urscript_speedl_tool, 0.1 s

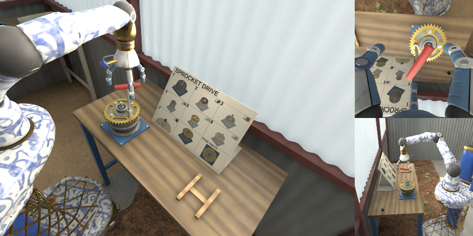R -156 481 624, -3 99 -10, -34 8 94, 133, tips 0 -74 146, 65 37 147, -65 37 147. Base. Camera 756, 5 72 69, 100 -7 0

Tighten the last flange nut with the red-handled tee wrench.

speedl(in_tool([-0.003, -0.059, 0.008, 0.02, 0.03, -0.06]), a=5)
rq_move(16)
set_thumb([0.000, 0.000, 0.000])
set_index([0.000, 0.000, 0.000])
set_middle([0.000, 0.000, 0.000])
set_base([0.000, 0.000, 0.00])
